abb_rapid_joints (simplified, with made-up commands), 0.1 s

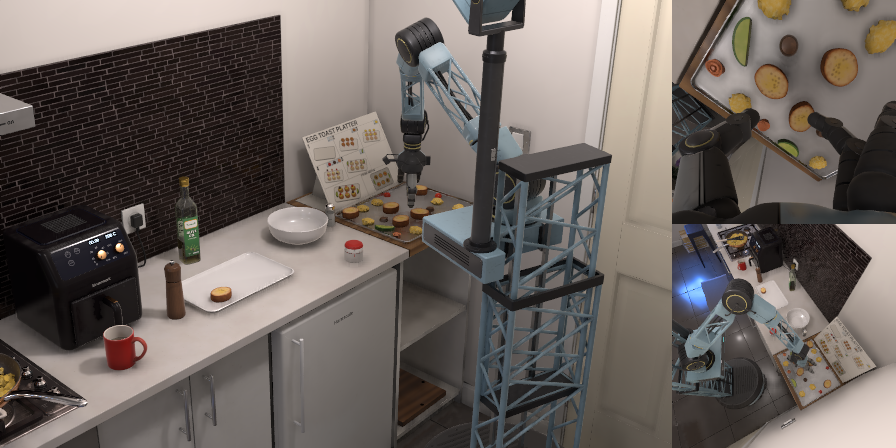R joints -19 44 -32 110 38 37 -8, 683 -62 104, 0 0 -100, 87 -49 0, 66, tips 0 -46 175, 30 125 157, 0 44 178, -30 124 157. Torso joints 655. Camera -1778 1578 1354, 80 -43 -42, -48 -88 0
MoveAbsJ [-19.1,44.2,-32.2,109.6,38.0,37.1,-7.8], v10, fine, tool0;
g_MoveTo 66.0;
Set_thumb [0.0,-45.8,175.4];
Set_index [30.3,124.6,157.1];
Set_middle [0.0,43.6,177.9];
Set_ring [-30.3,124.3,157.2];
Set_torso [654.8];

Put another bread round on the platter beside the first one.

MoveAbsJ [-14.7,46.5,-30.8,107.5,38.7,36.2,-10.4], v300, fine, tool0;
g_MoveTo 67.1;
Set_thumb [0.0,-46.2,175.4];
Set_index [30.3,124.6,157.3];
Set_middle [0.0,44.6,177.9];
Set_ring [-30.3,124.3,157.1];
